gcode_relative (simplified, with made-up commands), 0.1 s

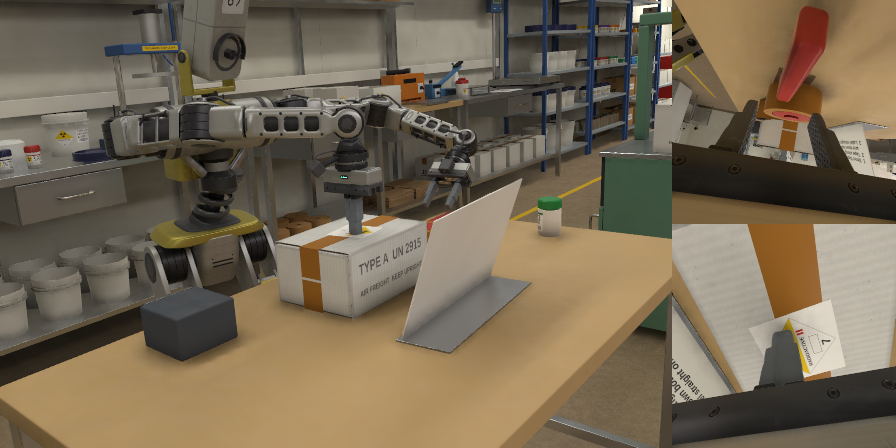R 537 59 137, 0 0 -100, -96 -27 0, 0. L 328 475 84, 22 -73 -64, 96 29 0, 56. Base. Camera 1532 -648 455, -81 54 -24, 57 82 -7

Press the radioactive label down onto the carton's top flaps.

T1 G91 G1 X-1.0 Y3.4 Z8.0
